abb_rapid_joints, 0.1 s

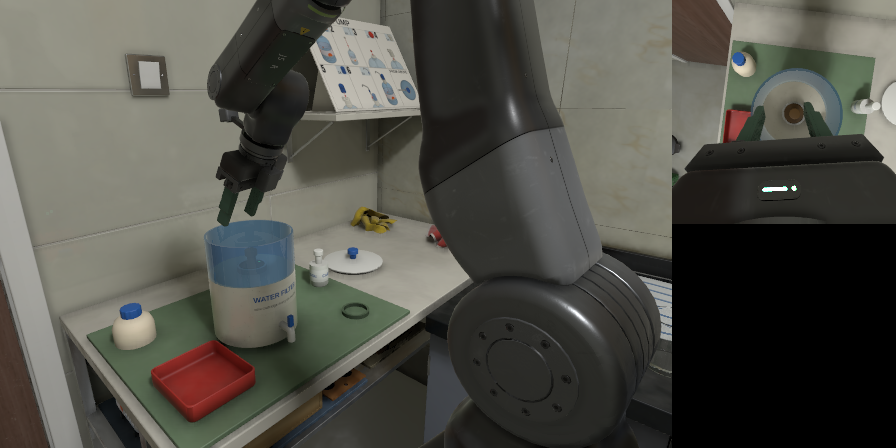R joints -8 26 93 11 34 -23, 594 39 249, 44 18 -88, 40 -92 2, 56. Torso joints 434. Camera -67 288 439, 78 -54 -30, -57 -82 -1
MoveAbsJ [-8.4,26.0,92.6,11.5,34.1,-23.4], vmax, fine, tool0;
g_MoveTo 55.6;
Set_torso [434.0];

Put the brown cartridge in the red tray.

MoveAbsJ [-5.8,24.8,96.6,14.2,29.2,-24.1], vmax, fine, tool0;
